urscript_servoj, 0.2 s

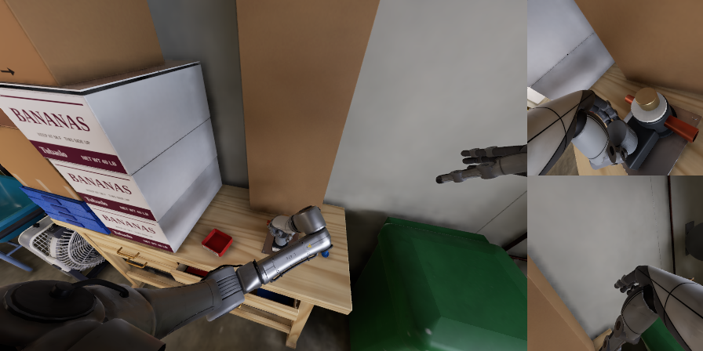R joints 38 65 4 130 -125 88 -77, 571 -254 564, 53 60 -60, 77 -64 4, 104, tips 9 -10 133, 25 112 135, 7 113 135, -11 113 131. L joints 29 0 -37 77 -17 -114 109, 599 109 93, 0 0 -100, -27 -96 1, 42, tips 14 -20 134, 26 -79 136, 7 -78 136, -11 -47 60. Torso joints 898. Camera 137 26 789, 74 26 -62, 33 -94 0
servoj([0.6618, 1.1319, 0.0702, 2.2734, -2.1802, 1.5440, -1.3429]) # right
rq_move(0) # right
set_thumb([0.009, -0.010, 0.133]) # right
set_index([0.025, 0.112, 0.135]) # right
set_middle([0.007, 0.113, 0.135]) # right
set_ring([-0.011, 0.113, 0.131]) # right
servoj([0.5096, -0.0079, -0.6480, 1.3521, -0.2953, -1.9968, 1.9085]) # left
rq_move(151) # left
set_thumb([0.014, -0.020, 0.134]) # left
set_index([0.026, -0.079, 0.136]) # left
set_middle([0.007, -0.078, 0.136]) # left
set_ring([-0.011, -0.047, 0.060]) # left
set_torso([0.898])

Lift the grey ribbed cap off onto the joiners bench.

servoj([0.5137, -0.0077, -0.6436, 1.3647, -0.2967, -2.0093, 1.9004]) # left
rq_move(187) # left
set_thumb([0.017, -0.056, 0.123]) # left
set_index([0.024, -0.061, 0.131]) # left
set_middle([0.007, -0.060, 0.130]) # left
